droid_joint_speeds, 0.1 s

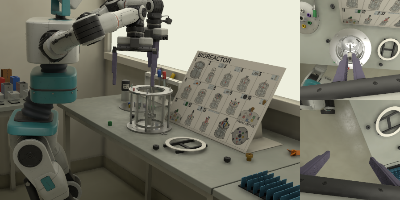R joints 130 65 -108 122 -73 111 -26, 339 -346 281, -5 -25 -97, 98 -17 0, 128. L joints 117 6 -100 72 117 -92 102, 472 -11 292, 0 0 -100, 61 -79 0, 14. Torso joints 349. Base. Camera 108 -1902 607, 18 95 -24, 98 -18 4

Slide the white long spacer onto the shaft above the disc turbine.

[0.00, -0.01, 0.00, -0.01, 0.00, 0.00, 0.01, 0.00, -0.06, 0.02, -0.02, 0.09, -0.05, 0.07, 0.05, 1.00, 0.000, 0.000, 0.000, 0.00]
